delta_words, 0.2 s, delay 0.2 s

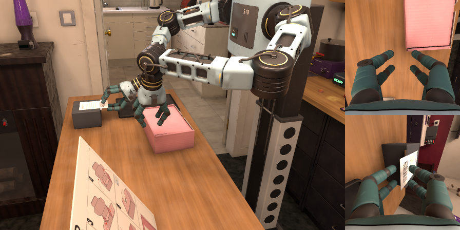R -270 492 1075, -86 47 -21, -45 -88 -11, 24, tips 19 -20 131, 19 20 131, -19 20 131, -19 -20 131. L -64 420 797, -6 97 25, 97 0 24, 35, tips 18 26 131, 19 -25 131, -19 -25 131, -19 25 131. Base. Camera 570, 1 45 89, 100 -1 0

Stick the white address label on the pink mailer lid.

R down 1 near 1 close 9t500505500i500495500m500495500r500504500 L right 0 close 1t500499500i500500500m500500500r500500500 B500500500
